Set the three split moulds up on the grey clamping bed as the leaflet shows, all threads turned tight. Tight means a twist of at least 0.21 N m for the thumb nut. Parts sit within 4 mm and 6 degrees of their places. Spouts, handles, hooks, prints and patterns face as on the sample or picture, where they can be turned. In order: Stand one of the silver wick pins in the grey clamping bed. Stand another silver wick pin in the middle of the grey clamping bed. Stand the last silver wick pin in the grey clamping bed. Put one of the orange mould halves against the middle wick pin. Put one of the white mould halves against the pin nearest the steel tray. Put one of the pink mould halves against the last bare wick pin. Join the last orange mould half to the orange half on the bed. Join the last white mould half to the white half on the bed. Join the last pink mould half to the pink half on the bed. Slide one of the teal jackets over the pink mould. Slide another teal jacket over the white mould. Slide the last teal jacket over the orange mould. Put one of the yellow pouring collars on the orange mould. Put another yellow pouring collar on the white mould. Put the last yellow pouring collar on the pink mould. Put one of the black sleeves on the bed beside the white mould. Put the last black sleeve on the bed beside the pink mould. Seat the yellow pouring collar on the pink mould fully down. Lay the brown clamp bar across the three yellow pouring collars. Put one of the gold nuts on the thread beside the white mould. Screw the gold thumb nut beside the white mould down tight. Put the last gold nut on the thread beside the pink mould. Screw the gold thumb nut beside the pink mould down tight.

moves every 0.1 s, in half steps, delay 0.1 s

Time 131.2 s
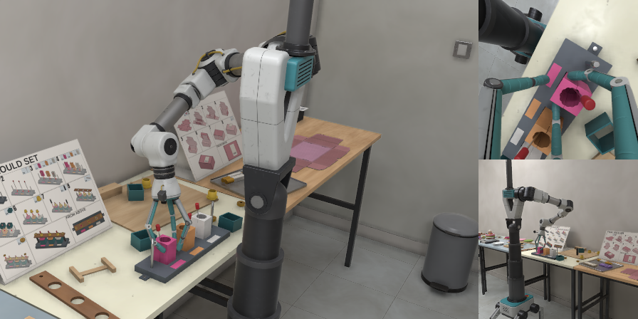C520 R470709618516597483415523548040t500477697i525509698m473511698e491596701

hold
hold
hold
hold
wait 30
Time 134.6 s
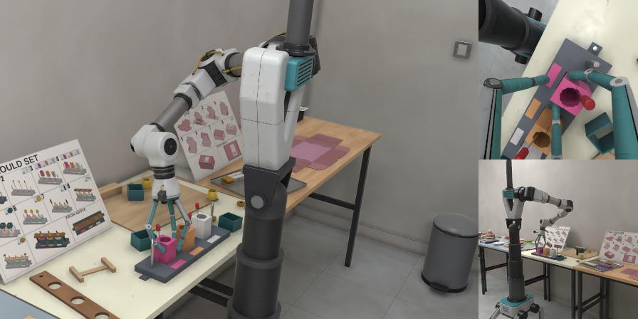C520 R470709618516597483415523548040t500477697i525509698m473511698e491596701

hold
hold
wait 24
R500498498t500496501i494502500m508500499
Rt500488502i503507501m498506501
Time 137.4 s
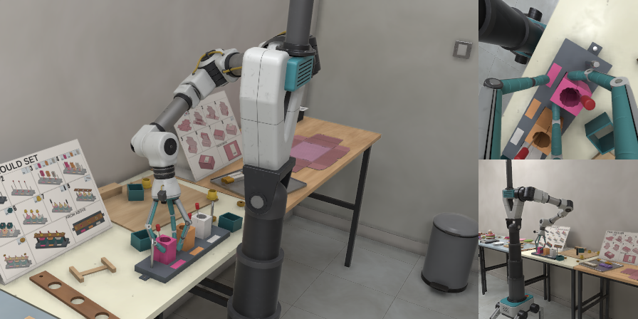C520 R470709618516597483415523548040t500477697i525509698m473511698e491596701

R500496498t500482502i511511501m491510501
R500486498t500484501i512512501m489511501
R500472498m490507500e501480506
R501452496t500497500m496503500
